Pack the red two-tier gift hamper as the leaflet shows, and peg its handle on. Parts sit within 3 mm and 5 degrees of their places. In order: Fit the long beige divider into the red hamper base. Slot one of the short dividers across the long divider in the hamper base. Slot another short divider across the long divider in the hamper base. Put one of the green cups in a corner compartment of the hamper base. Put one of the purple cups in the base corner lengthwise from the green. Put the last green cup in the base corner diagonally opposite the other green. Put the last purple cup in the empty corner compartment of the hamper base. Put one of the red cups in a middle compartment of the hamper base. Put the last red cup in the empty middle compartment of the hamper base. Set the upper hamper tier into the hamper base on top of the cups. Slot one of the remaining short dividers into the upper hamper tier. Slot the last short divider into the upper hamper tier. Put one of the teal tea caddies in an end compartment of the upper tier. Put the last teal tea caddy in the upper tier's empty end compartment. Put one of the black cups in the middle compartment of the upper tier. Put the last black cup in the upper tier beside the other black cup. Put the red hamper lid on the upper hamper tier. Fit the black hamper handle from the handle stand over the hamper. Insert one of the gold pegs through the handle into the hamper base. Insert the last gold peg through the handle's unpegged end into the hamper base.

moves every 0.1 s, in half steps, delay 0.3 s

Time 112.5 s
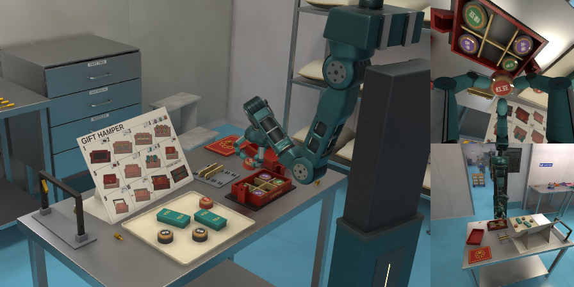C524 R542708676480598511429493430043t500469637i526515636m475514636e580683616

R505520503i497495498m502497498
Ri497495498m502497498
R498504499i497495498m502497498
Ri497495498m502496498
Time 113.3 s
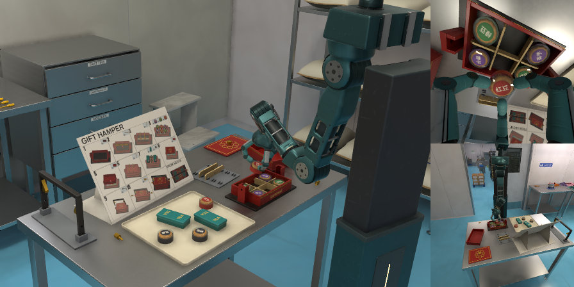C524 R548714682480597511424492436043t500469637i526515636m475514636e583683617

Ri497495498m502496498
Ri497495498m502496498
Ri497495498m502496499
R500502500i497495498m502496499
R500516500i497495498m502496499
R499532498i497495498m502496498
R499548498500498500500i497495498m502496498
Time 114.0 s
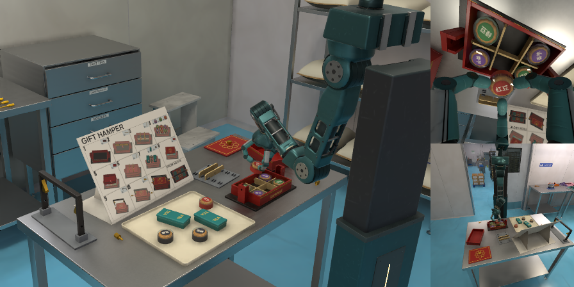C524 R548714682480597511424492435043t500469637i526515636m475514636e583683617

R499554498i497495498m502496498
R502548499i497495498m502496498
R502538499i497495498m502496498
R500526500i497495498m501496498
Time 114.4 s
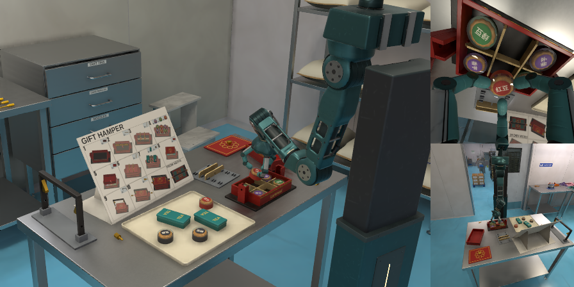C524 R548720682480597510424492435043t500469637i526515636m475514637e584683615

R500516500i497495498m501496499
R500508500i497495498m501496499
Rt500503498i498497498m501497499
Rt500501500i499499500m500499500
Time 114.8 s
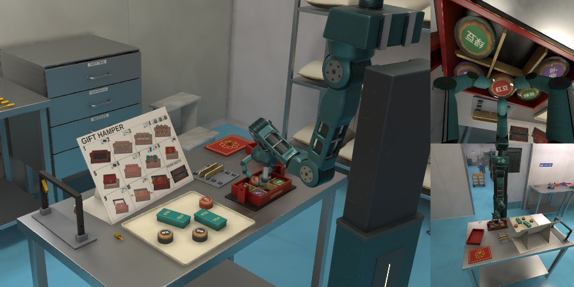C524 R548730682480597510425492435043t500469637i526515636m475514636e586684613

Rt500499500i501500500m499500500
Rt500498500i501501500m499501500
Rt500497500i503502500m497502500
hold
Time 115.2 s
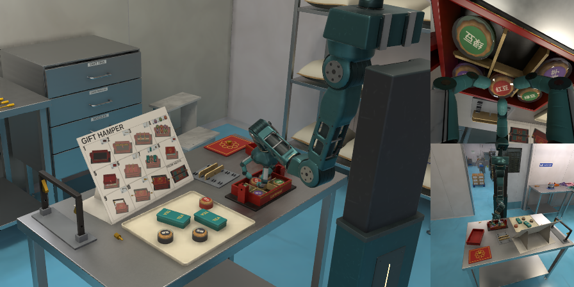C524 R548730682480597511425492435043t500469637i526515637m475514636e586684613

Rt500500501m498501501
Rt500501500
hold
hold
R500480500
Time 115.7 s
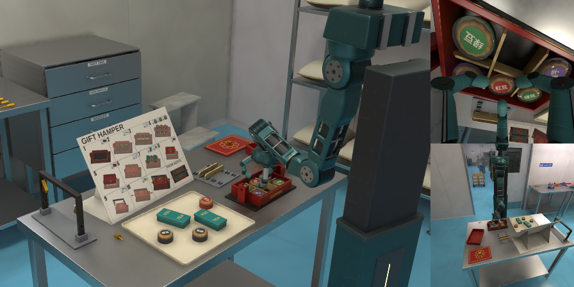C524 R548730682480597511425492435049t500467637i529517637m472516637e586684613

R495458497500498500500t500499501i500500501m499500500
R474444480501480496500
R452440461501462489500
R432448446503450487500
R416460436505442486500
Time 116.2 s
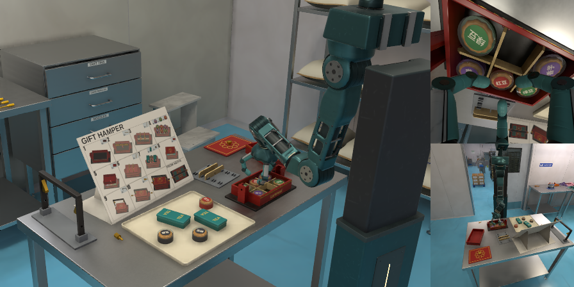C524 R547726682480597511425492434049t500467637i529517637m472516637e585684614

R407478432504440484500
R405496432502440485500
R408516436499442488500
R412532441497442488500
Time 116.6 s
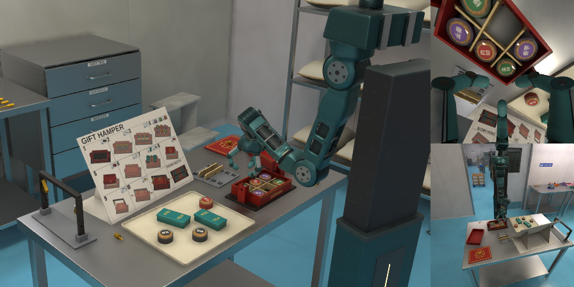C524 R533715671486599507453500412050t500467638i529517638m471517637e580683613

R424540450495448491500
R437544457496456493500
R454544467497466495500
R469540477497476497500
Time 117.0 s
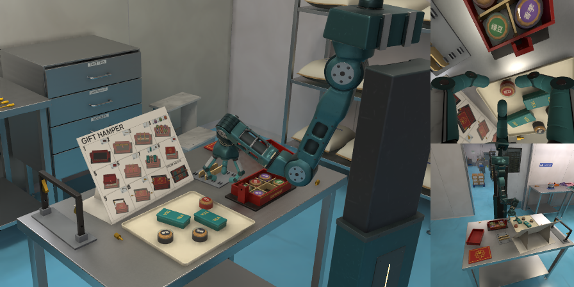C524 R513717656496600504496503400050t500467638i529517638m471517637e572682611

R485530490498488501500
R495520497
R502512501
hold
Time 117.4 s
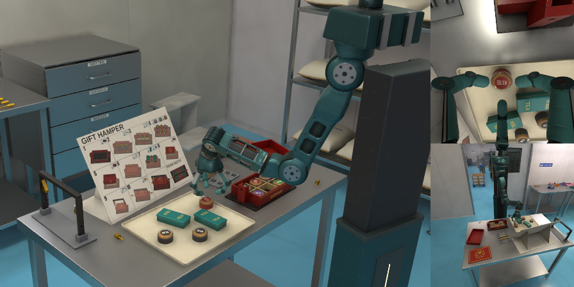C524 R502726649501600501523500403050t500467638i529517638m471517637e568680610

hold
hold
hold
hold
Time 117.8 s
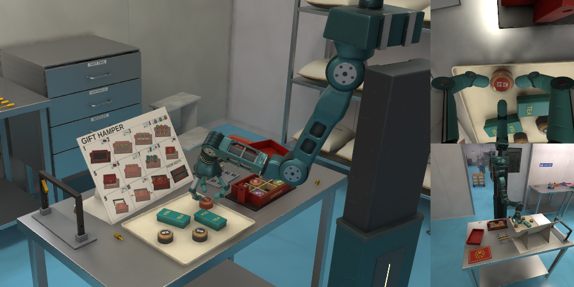C524 R502729648500600500525500403050t500467638i529517638m471517637e568681610

hold
R499510498
R498520499
R498518501
R500512500
R500506500
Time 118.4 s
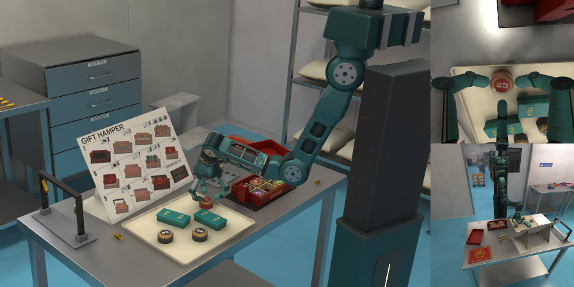C524 R502731648500600500525500403050t500467638i529517638m471517637e568681610

hold
R500500500
Rt500503499i497499499m503498499
Rt500509499i493496499m508496499
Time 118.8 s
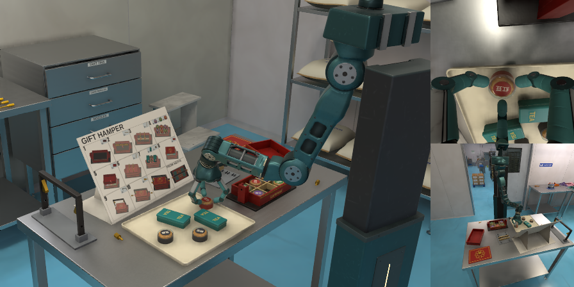C524 R502733648500600500525500403050t500467638i529517638m471517637e569681610

Rt500512499i490494499m510494499
Rt500501500i496498499m502499499
Rt500499498i497498497m503498497
Rt500499497i495497495m505497495
hold
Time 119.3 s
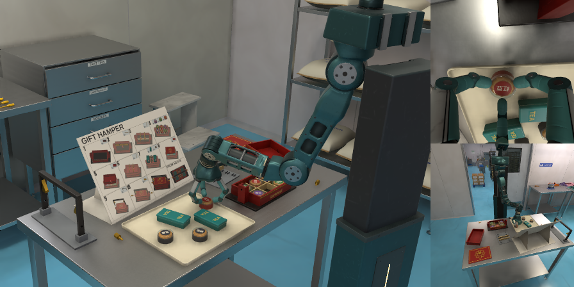C524 R502733648500600501525501403042t500472639i526515638m474515638e569681610

Rt500502499
Ri495497498m505497498
hold
hold
R500486500
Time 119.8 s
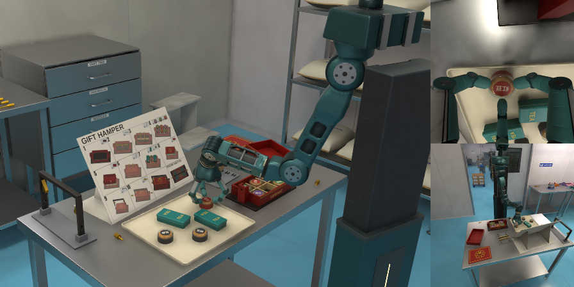C524 R502733648500600500525500403043t500469636i526515636m474515636e569681610

R502470501
R516458506
R537452513499502498500
R557442518499504496500
R571434524499506496500
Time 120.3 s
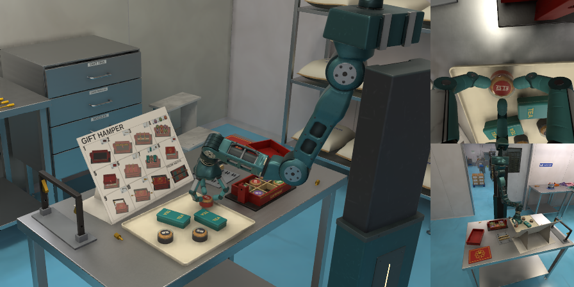C524 R502730648500600500525500403043t500469637i526515636m475515636e569681610

R581436530496508493500
R588444534494512487500
R594464543493518483500
R596484549495522481500
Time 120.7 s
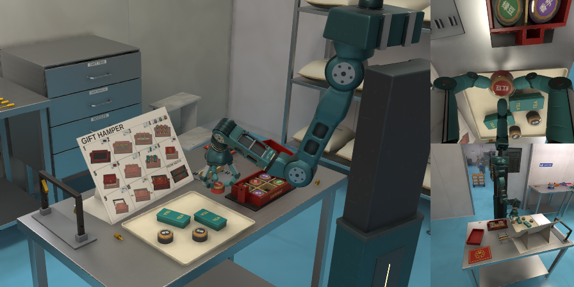C524 R513717652501600500522500402043t500469637i526515636m475515636e574682610

R596496549495516483500
R594502547496508486500
R584504544495506491500
R570506537496504493500
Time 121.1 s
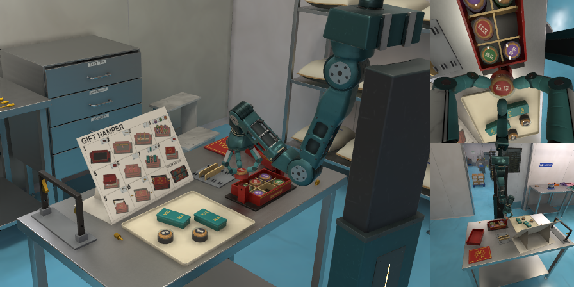C524 R534709661511599495509494401043t500469637i526515636m475515636e577682614

R553512527498502494500
R536516517499500496500i496496498m504496498
R517518510i496496498m504496498
R505516503i496496498m504496498
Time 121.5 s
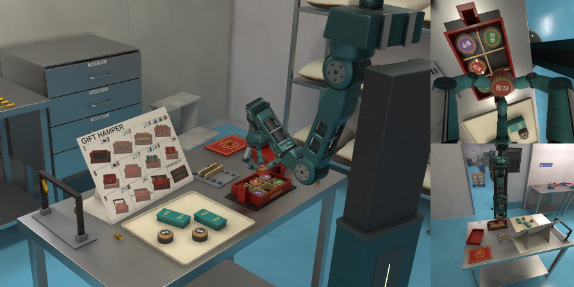C524 R553710670518598490503489401043t500469637i526515636m475515636e582683615

Ri496496498m504496498
Ri496496498m504496498
Ri496496498m504496498
R500502500i496496498m504496498
